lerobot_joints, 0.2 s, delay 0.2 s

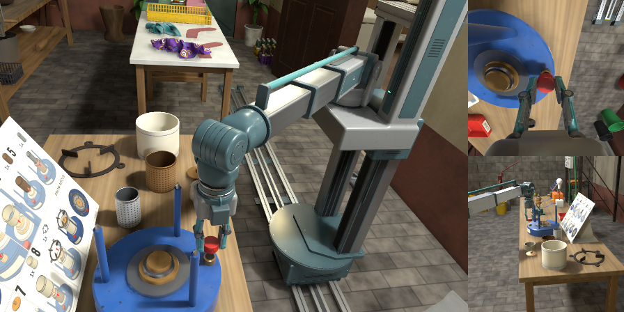R joints -47 94 184 207 0 -94 -48, 631 619 118, 0 0 -100, -100 -8 0, 32. Torso joints 593. Camera 723 1082 637, -21 -81 -55, -98 18 10
{"j1.pos": -46.8, "j2.pos": 94.2, "j3.pos": 184.4, "j4.pos": 207.0, "j5.pos": 0.0, "j6.pos": -94.3, "j7.pos": -47.9, "grip.pos": 33, "t1.pos": 593.3}

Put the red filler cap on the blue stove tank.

{"j1.pos": -46.9, "j2.pos": 92.3, "j3.pos": 184.4, "j4.pos": 206.8, "j5.pos": 0.0, "j6.pos": -92.3, "j7.pos": -47.9, "grip.pos": 22, "t1.pos": 593.3}
